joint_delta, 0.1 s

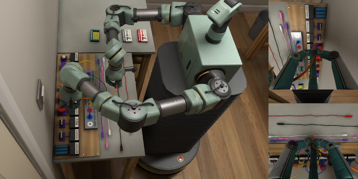R joints 78 14 -79 107 -139 124 168, 411 0 152, -7 2 -100, 50 87 -2, 0, tips 0 -12 147, 5 5 146, -4 4 145. L joints 97 21 -99 70 -118 102 48, 623 139 204, 8 3 -100, 86 51 9, 1, tips 0 12 147, 5 -4 145, -5 -4 145. Torso joints 390. Base. Camera 534 718 1297, -16 -51 -85, -99 10 12

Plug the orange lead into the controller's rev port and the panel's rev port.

R500500500500500500500499t500514493i486490490m512491491 L446486495463500470493499t500486492i486510490m515510490 B500500500
